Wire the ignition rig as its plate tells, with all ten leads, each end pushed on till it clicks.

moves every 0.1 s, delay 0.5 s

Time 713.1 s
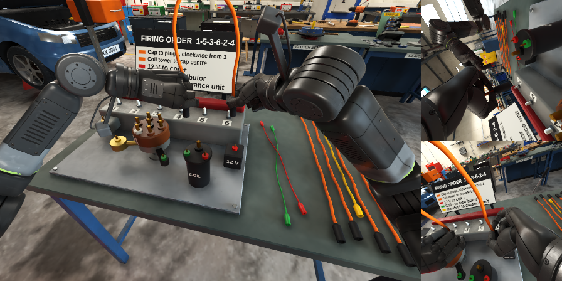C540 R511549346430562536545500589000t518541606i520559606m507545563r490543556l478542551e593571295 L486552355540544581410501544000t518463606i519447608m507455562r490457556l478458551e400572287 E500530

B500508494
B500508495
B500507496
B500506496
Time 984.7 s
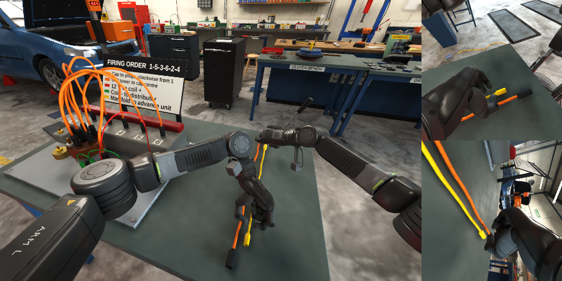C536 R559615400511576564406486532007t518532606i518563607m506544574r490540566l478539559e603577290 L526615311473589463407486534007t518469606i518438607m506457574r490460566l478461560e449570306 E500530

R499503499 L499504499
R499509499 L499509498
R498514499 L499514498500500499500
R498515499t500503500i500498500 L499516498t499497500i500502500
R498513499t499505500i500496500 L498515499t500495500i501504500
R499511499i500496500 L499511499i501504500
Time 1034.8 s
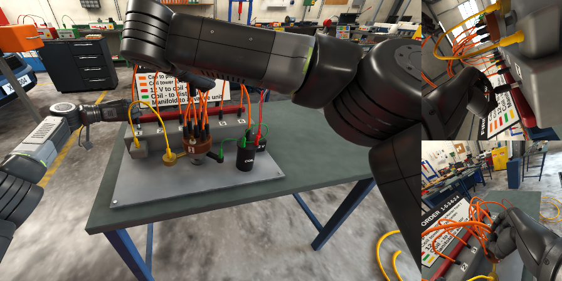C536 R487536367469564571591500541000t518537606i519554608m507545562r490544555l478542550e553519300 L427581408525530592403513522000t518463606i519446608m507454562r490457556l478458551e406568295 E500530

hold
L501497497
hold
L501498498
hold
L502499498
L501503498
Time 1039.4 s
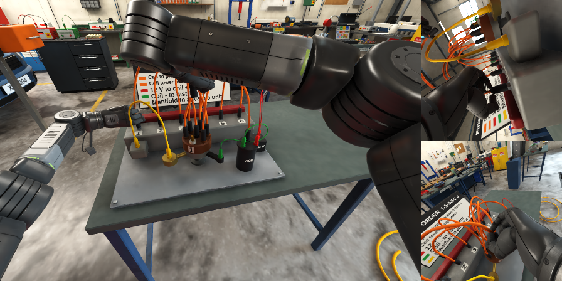C536 R487538367469564570591500541000t518536606i519554608m507545562r490544555l478542550e553521300 L426586408526529592404514522010t518471608i518435608m506456573r490460565l478460557e409570296 E500530

R499523503e496509503 L497471480501500507500
R500523503499500500500 L498456481l500501501
R500524504 L498447483e485477492
R500522504 L497442485e489471495
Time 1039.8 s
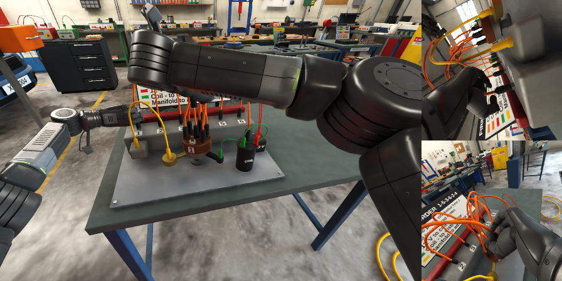C536 R486546369469563571591500541000t518536606i519554608m507545562r489544555l478542550e552526303 L425584405524530592403508522009t517471606i518436608m506457574r490460566l478460559e400573290 E500530

R499523503 L498445486
R498523503 L499458489
R499523504 L500471492
R500521504 L500486496
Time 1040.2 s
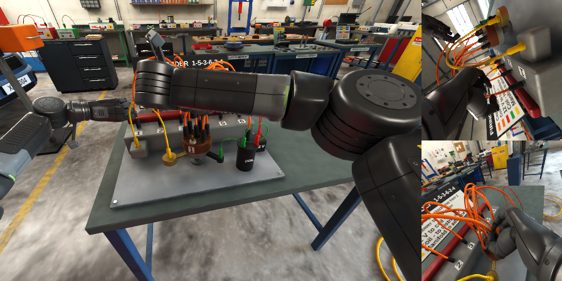C536 R485556371469564570591500541000t518537606i519554608m507545562r490544555l478542550e552530304 L424571397521530593402500522008t517470606i518436608m506457574r490460566l479461560e391567284 E500530

R500518503
R500512501e497515503
R500507500e497515503
Rt501515491i503485490 L502499499
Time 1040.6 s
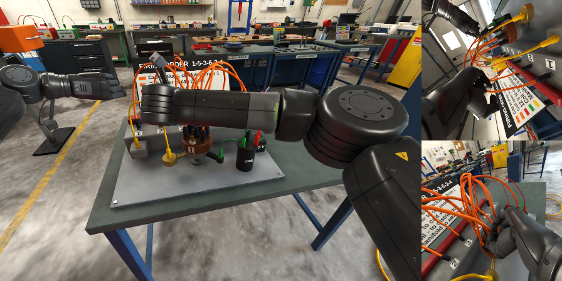C536 R484566373468564570591500541000t518537606i519554608m507545562r489544555l478542550e551536306 L423551393521531593403501522008t517470606i518436608m506457574r490460566l479461560e389559283 E500530

Rt502518489i504483488
Rt502520487i504481486
Rt502517490i504484489
Rt501514492i503486491
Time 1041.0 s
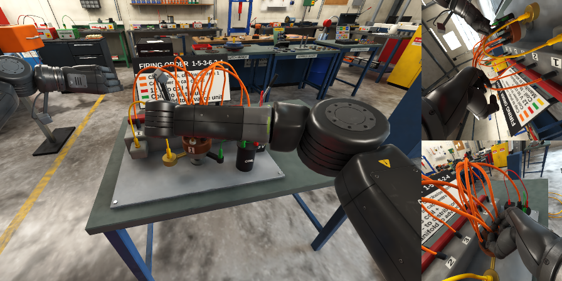C536 R484573374469564570591500541000t518537606i519554608m507545562r489544555l478542550e550541307 L422549392521530593403501522008t517470606i518436608m506457574r490460566l479461560e389558283 E500530

hold
hold
L501500499
hold
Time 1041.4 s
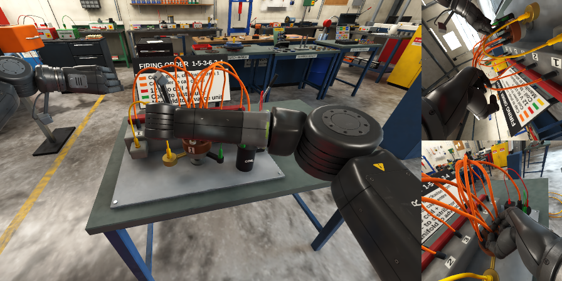C536 R484573374469564570591500541000t518537606i519554608m507545562r490544555l478542550e550542307 L422549393521530593403501522008t517470606i518436608m506457574r490460566l479461560e389559283 E500530

hold
hold
R501500499
R501501498
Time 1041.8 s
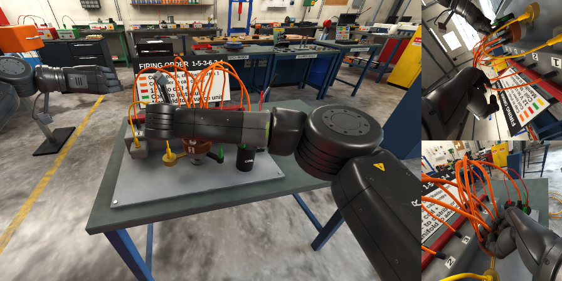C536 R484573374469564570591500541000t518536606i519554608m507545562r490544555l478542550e550542307 L422549393521530593403501522008t517470606i518436608m506457574r490460566l479461560e389559283 E500530

R501503498
R501504499
R501504500
R501503499t502517490i504484489
R501502499t502519488i504482487
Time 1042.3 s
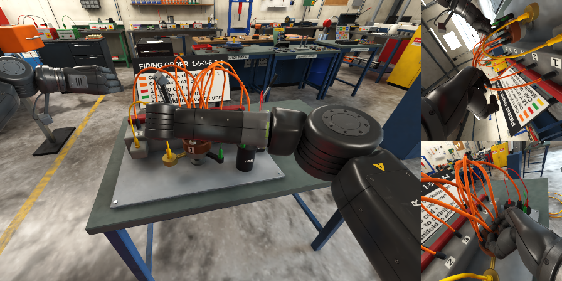C536 R484573374469564570591500541000t518536606i519554608m507545562r490544555l478542550e550542307 L422550393522530593403501522008t517470606i518436608m506457574r490460566l479461560e389559283 E500530

Rt503522486i505480485
R501500500t503524484i505478483
Rt504526481i506476480
Rt504527480i506475479
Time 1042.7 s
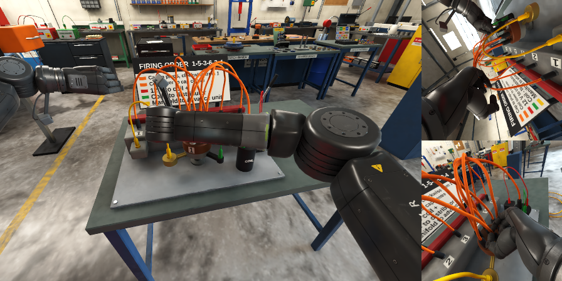C536 R484575374469564570591500541000t518537606i519554608m507545562r489544555l478542550e550543307 L422550393521530593403501522008t517470606i518436608m506457574r490460566l479461560e389559283 E500530

R501502500
R502508500
R502513500
R502515500
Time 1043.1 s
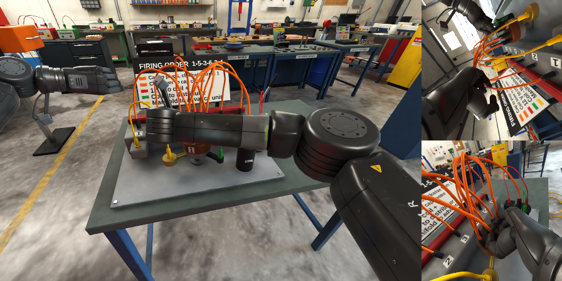C536 R484576374469564570591500541000t518537606i519554608m507545562r489544555l478542550e550543307 L422550393521530593403501522008t517470606i518436608m506457574r490460566l479461560e389559283 E500530

R501516500 L502499500
R501518501
R502516502
hold
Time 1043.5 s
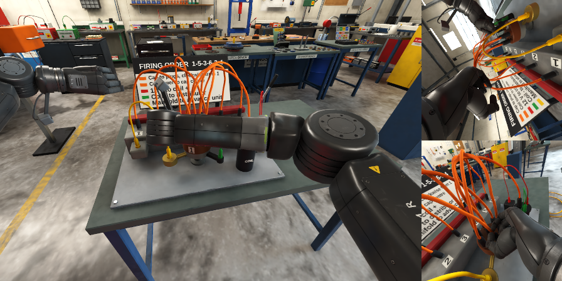C536 R484578374469564570591500541000t518537606i519554608m507545562r490544555l478542550e550545308 L422550393521530593403501522008t517470606i518436608m506457574r490460566l479461560e389559284 E500530

hold
hold
L501499501
L501500500
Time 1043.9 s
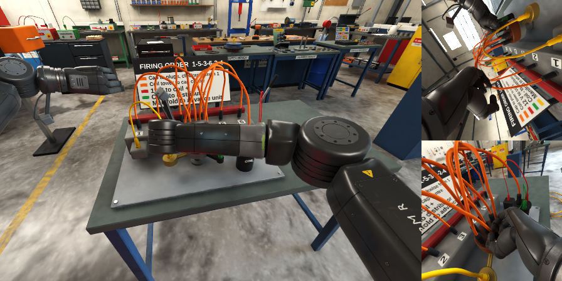C536 R484582374469564571591499541000t518537606i519554608m507545562r489544555l478542550e550548309 L423550393522530593403501522008t517470606i518436608m506457574r490460566l479461560e389559285 E500530

R502504503 L503503494500498501500
R502500503 L505507487501495501500
R502494502e499494500 L508512478501493500500
R502487501 L510515471502491500500
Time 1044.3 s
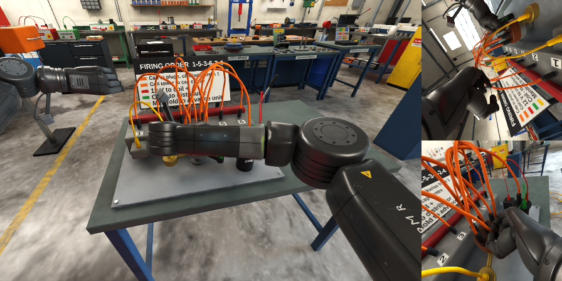C536 R484582374469564571591499541000t518537606i519554608m507545562r490544555l478542550e550548309 L423550393522530593403501522008t517470606i518436608m506457574r490460566l479461560e389559285 E500530

R502482500 L511516467502490500500
R502478499 L511514466503491500500e476499462
R502479498 L512515466502491500500
R501482498 L511515469502492500500
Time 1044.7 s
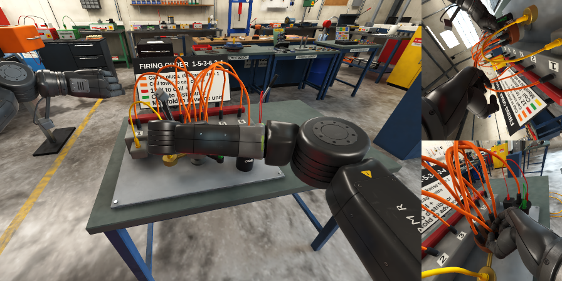C536 R484581374469565570591499541000t518537606i519554608m507545562r490544555l478542550e550546308 L424553388516530594401500516008t517470606i518436608m506457574r490460566l479461560e383562277 E500530

R501487499t504525482i506476481 L509510478501494500500
R501493499t503521486i505479485m500500499r500500499 L506505488
R501497499t502517490i504483489m500501498r500501498l500501499 L504501495500499499500
Rt501513493i503486492r500500499
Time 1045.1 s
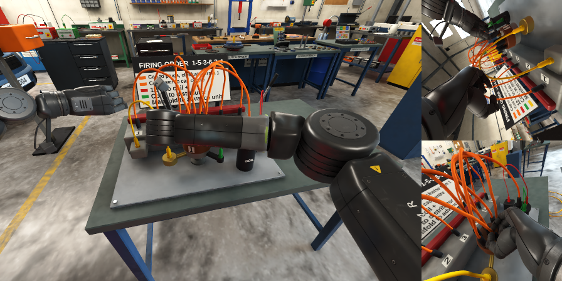C536 R484575373469564570591500541000t518537606i519554608m507545562r490544555l478542550e551543307 L427559375502527596400499502008t517470606i518436608m506457574r490460566l479461560e373562261 E500530

Rm499500500
Rm500499501r500500501l501499501 L501498499
Rm500499502r500500501
hold
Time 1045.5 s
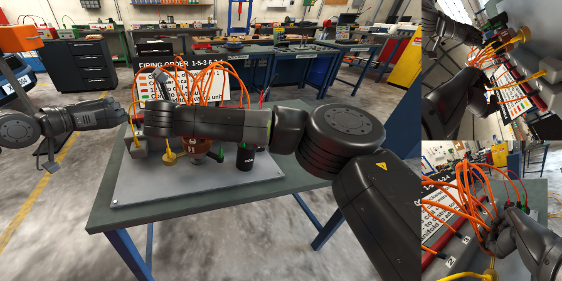C536 R484571373468564570591500541000t518537606i519554608m507546561r490544555l478542550e551541307 L429562369497526597400500497008t517470606i518436608m506457574r490460566l479461560e371561256 E500530

hold
R500500500504500504500
R499500502507500509500
R499501503509500512500
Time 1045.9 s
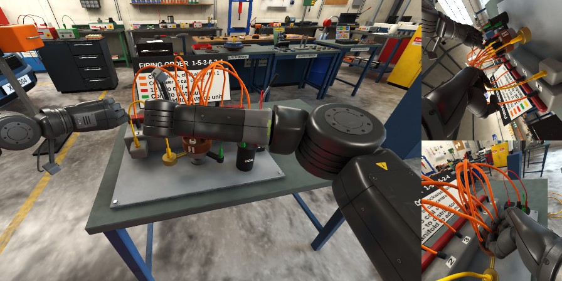C536 R484571373468564570591500541000t518537607i519554609m506545562r490544555l478542550e551541307 L429563369497526597400500496008t517470606i518436608m506457574r490460566l479461560e370561256 E500530

R499501503509500513500e507520503
R500502501506500509500
R501504500t502515491i504485490e500516502
Rt502518489i504483488e498510501
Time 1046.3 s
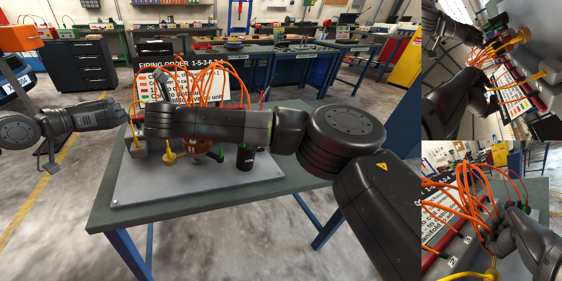C536 R483571374465559573591504541000t518537607i519554609m506545562r490544556l478542550e552543307 L429563369497526597400500497008t517470606i518436608m506457574r490460566l479461560e371561256 E500530

Rt503520487i505481486
Rt503523484i505479483
Rt502519487i504481486
Rt501515491i503485490m500500499r500500499
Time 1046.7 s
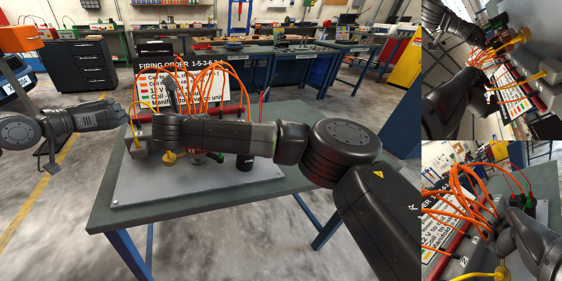C536 R482572375458548577590511542000t518537607i519554609m506545562r490544556l478542550e554549308 L429563369497526597400500497008t517470606i518436608m506457574r490460566l479461560e370561256 E500530

Rt502514493i503486492
R501499499t501514492
R501500499m500500501
R501503499t502517490i504484489r500500501e500509500
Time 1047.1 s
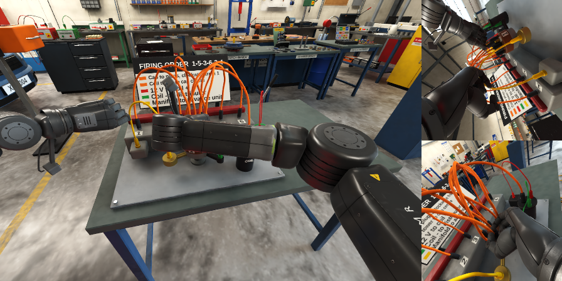C536 R482573375458548577590511542000t518537606i519554608m506545562r490544556l478542550e554551308 L429563369497526597400500497008t517470606i518436608m506457574r490460566l479461560e371561256 E500530

R501505499t502519488i504482487e500514500
R501506499t503522485i505480484e500514500
R501505499t503524483i505478482e499512500
R501505500t504526481i506476480e498510500
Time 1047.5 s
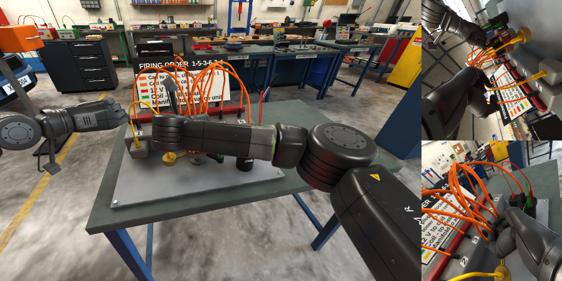C536 R482573375458548577590511542000t518537607i519554609m507545562r490544555l478542550e554551309 L429563369497526597400500497008t517470606i518436608m506457574r490460566l479461560e371561256 E500530

R501504500500500500500t504527480i506475479
hold
Ri506475480
Rt504526481
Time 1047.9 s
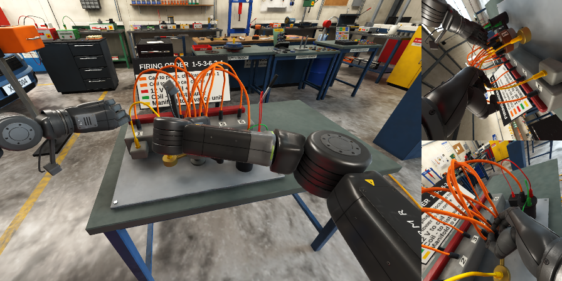C536 R482574375458548577590511542000t518537606i519554608m507545563r490543556l478542551e554556309 L429563369497526597400500497008t517470606i518436608m506457574r490460566l479461560e371561256 E500530

hold
R501500500
R501497500
R501496499
R500497498
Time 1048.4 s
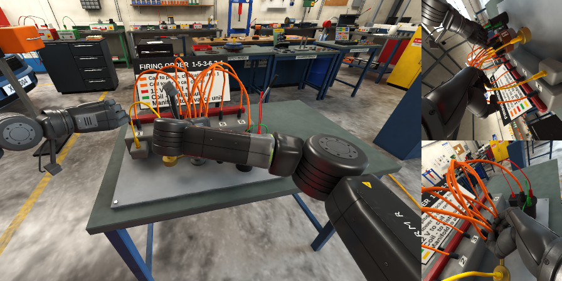C536 R482575375458548577590511542000t518537606i519554608m507545563r490543556l478542551e554557309 L429563369497526597400500497008t517470606i518436608m506457574r490460566l479461560e371561257 E500530

R500498498
R500500499
R501502499
R501504499
R501505499t503524483i505477482
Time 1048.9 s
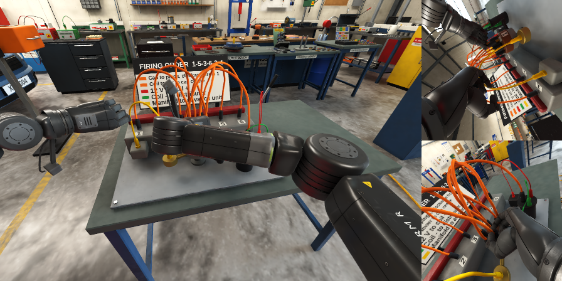C536 R482574375459548577590511542000t518537606i519554608m507545563r490543556l478542551e554556309 L429563369497526597400500497008t517470606i518436608m506457574r490460566l479461560e371561256 E500530

Rt504526480i506475479
hold
hold
R501499500t504526481i506475480
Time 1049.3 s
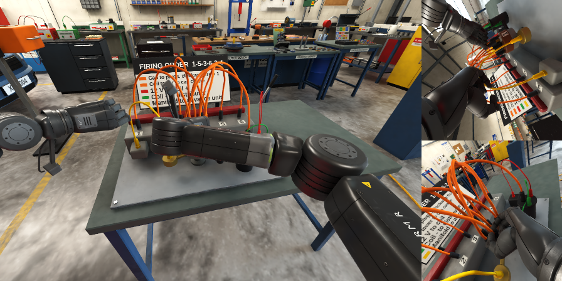C536 R482574375458548577590511542000t518537606i519554608m507545563r490543556l478542551e554557309 L429563369497526597400500497008t517470606i518436608m506457574r490460566l479461560e371561256 E500530

R502496500
R504496501
R506497501
R506499500
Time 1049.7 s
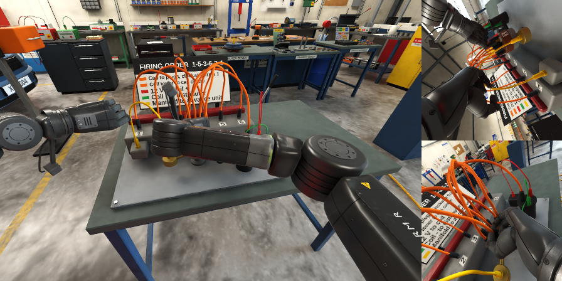C536 R482575375458548577590511542000t518537606i519554608m507545563r490543556l478542551e554557309 L429563369497526597400500497008t517470606i518436608m506457574r490460566l479461560e371561256 E500530

R504501499
R502503499
R502505500
R502505500
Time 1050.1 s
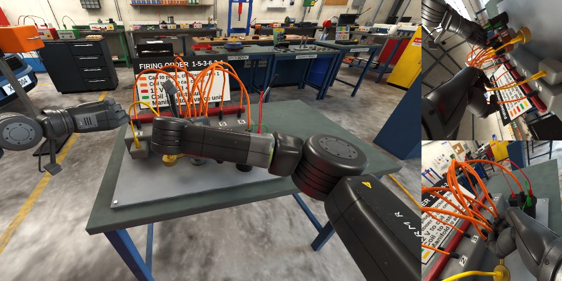C536 R482574375458548577590511542000t518537606i519554608m507545563r490543556l478542551e555557309 L429563369497526597400500497008t517470606i518436608m506457574r490460566l479461560e371561256 E500530

hold
hold
R501500500
R501496500
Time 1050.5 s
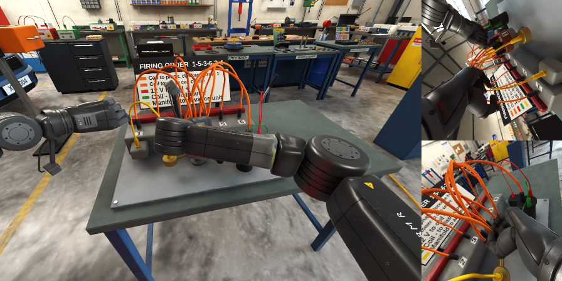C536 R483574375458548577590511542000t518537606i519554608m507545563r490543556l478542551e555557309 L429563369497526597400500497008t517470606i518436608m506457574r490460566l479461560e371561256 E500530

R502496500
R503496500
R503496500
hold
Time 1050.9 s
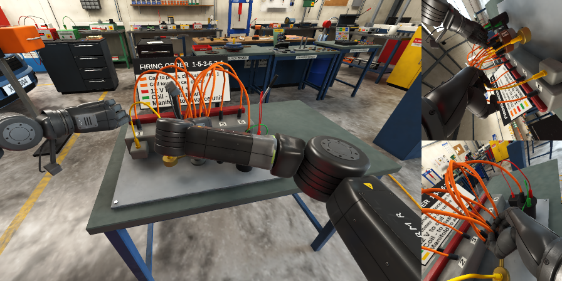C536 R483574375458548577590511542000t518537606i519554608m507545563r490543556l478542551e555557309 L429563369497526597400500497008t517470606i518436608m506457574r490460566l479461560e371561257 E500530

hold
hold
R502500500e500497500
R502502500
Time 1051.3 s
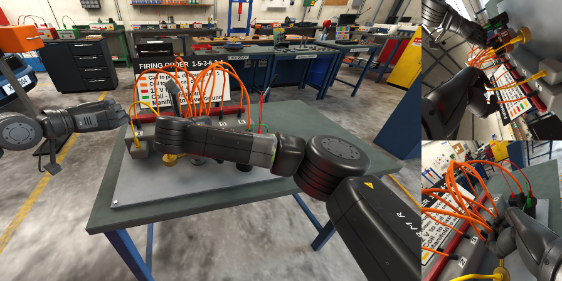C536 R483574375458548577590511542000t518537606i519554608m507545563r490543556l478542551e555557309 L429563369497526597400500497008t517470606i518436608m506457574r490460566l479461560e371561256 E500530

R502504499
R502506499
hold
R502505500
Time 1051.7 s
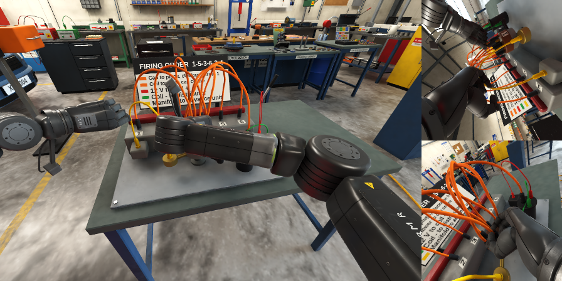C536 R483574375458548577590511542000t518537606i519554608m507545563r490543556l478542551e555557309 L429563369497526597400500497008t517470606i518436608m506457574r490460566l479461560e371561256 E500530

hold
hold
R501499500
R501495500
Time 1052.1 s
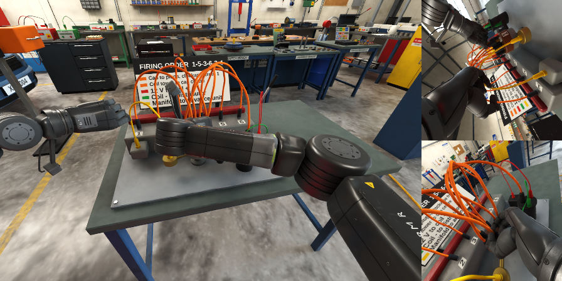C536 R483574376458547578590511542000t518537606i519554608m507545563r490543556l478542551e555557309 L429563369497526597400500497008t517470606i518436608m506457574r490460566l479461560e371561256 E500530

R502494500
R504496500
R504498500
R503500500
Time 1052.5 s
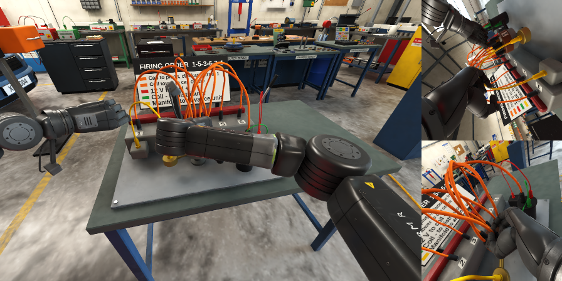C536 R483574376459548577590511542000t518537606i519554608m507545563r490543556l478542551e555557309 L429563369497526597400500497008t517470606i518436608m506457574r490460566l479461560e371561257 E500530

R503502500
R502504500
R502505500
R502505500
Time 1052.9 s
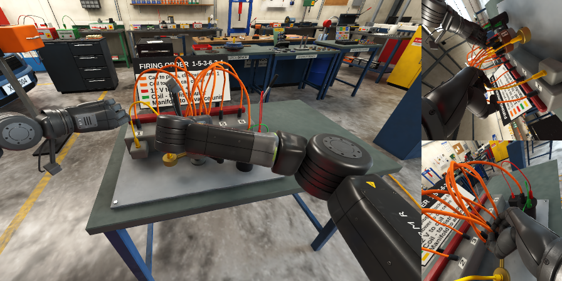C536 R484574375458548577590511542000t518537606i519554608m507545563r490543556l478542551e556556309 L429563369497526597400500497008t517470606i518436608m506457574r490460566l479461560e371561256 E500530

hold
hold
Ri506475479
hold
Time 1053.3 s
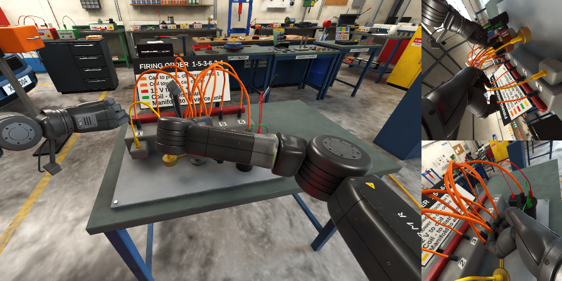C536 R484575376459548577590511542000t518537606i519554608m507545563r490543556l478542551e556557309 L429563369497526597400500497008t517470606i518436608m506457574r490460566l479461560e371561256 E500530

hold
R501505499
R500507499
R500506498497500498500e495510500
R501504498495500494500
R501504498494500492500
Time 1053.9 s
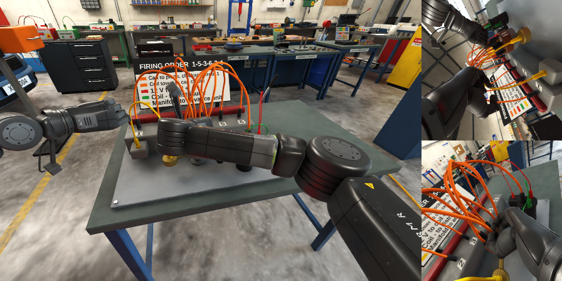C536 R484575376459548577590510542000t518537606i519554608m507545563r490543556l478542551e556557309 L429563369497526597400500497008t517470606i518436608m506457574r490460566l479461560e371561256 E500530

R501503498494500491500
R502502498495500493500
R502502498496500495500
hold
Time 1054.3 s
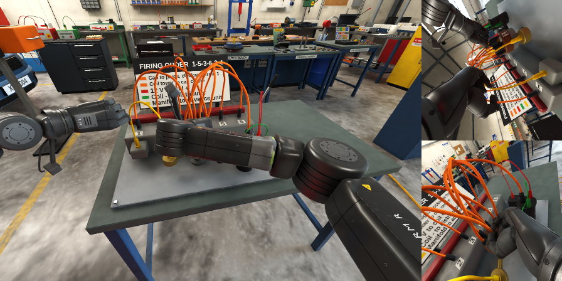C536 R484576375461552576591507541000t518537606i519554608m507545563r490543556l478542551e554559309 L429563369497526597400500497008t517470606i518436608m506457574r490460566l479461560e371561256 E500530

hold
hold
R502507499
R502512500
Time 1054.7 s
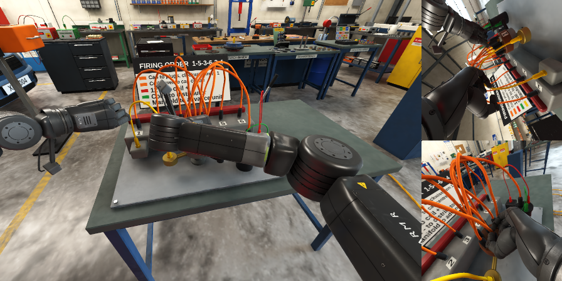C536 R484576374467560573591500541000t518537606i519554608m507545563r490543556l478542551e552557309 L429563369497526597400500497008t517470606i518436608m506457574r490460566l479461560e371561256 E500530

R502516500
R502518501i506475480
R502519501
R502522501
R503522502
